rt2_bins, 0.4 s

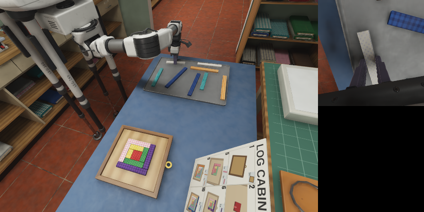R 525 357 21, -1 0 -100, 35 -94 0, 21. Base. Camera 958 -429 638, -40 50 -77, 84 54 -9

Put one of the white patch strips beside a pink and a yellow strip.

0 128 127 138 128 128 130 255 128 128 128
